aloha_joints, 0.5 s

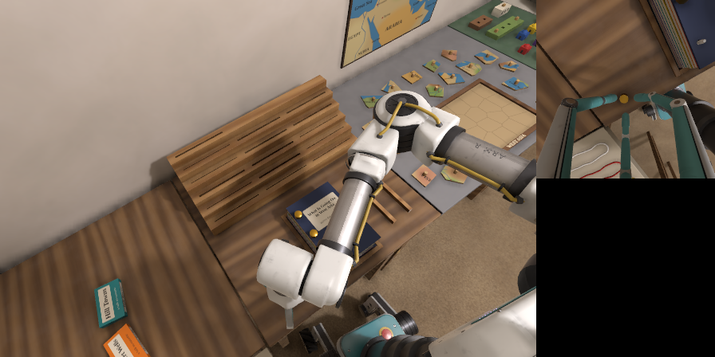R joints 88 -11 -99 119 81 -86 -87, 261 232 821, 0 0 -100, -79 -61 0, 38, tips 0 -26 200, 22 12 199, -22 13 199. Torso joints 302. Base. Camera 125 276 1607, 52 -15 -84, -41 -91 -9
[1.535, -0.184, -1.737, 2.074, 1.407, -1.501, -1.522, 0.22, 0.000, -0.026, 0.200, 0.022, 0.012, 0.199, -0.022, 0.013, 0.199, 0.302, 0.000, 0.000, 0.000]

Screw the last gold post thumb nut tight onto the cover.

[1.538, -0.205, -1.749, 2.062, 1.406, -1.486, -1.694, 0.21, 0.000, -0.026, 0.200, 0.022, 0.013, 0.199, -0.022, 0.013, 0.199, 0.302, 0.000, 0.000, 0.000]
